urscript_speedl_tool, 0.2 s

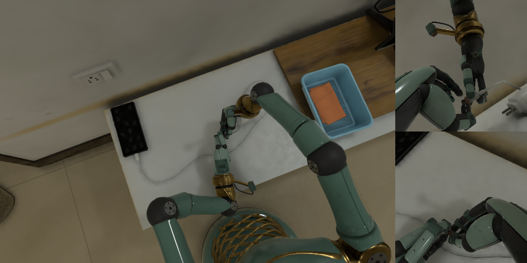R 76 848 181, -17 68 -71, -33 64 69, 1, tips 13 31 104, 20 45 106, 3 45 106. L 62 851 173, -2 54 84, 22 82 -53, 8, tips 15 -25 91, 15 -54 92, 5 -36 59. Camera 917, -1 98 22, 100 1 0

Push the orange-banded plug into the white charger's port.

speedl(in_tool([0.000, 0.000, 0.000, 0.00, 0.00, 0.00]), a=5) # right
rq_move(255) # right
set_thumb([0.000, 0.000, 0.000]) # right
set_index([0.000, 0.000, 0.000]) # right
set_middle([0.000, 0.000, 0.000]) # right
speedl(in_tool([-0.026, -0.001, -0.059, 0.00, 0.00, 0.00]), a=5) # left
rq_move(232) # left
set_thumb([0.000, 0.000, 0.000]) # left
set_index([0.000, 0.000, 0.000]) # left
set_middle([0.000, 0.000, 0.007]) # left
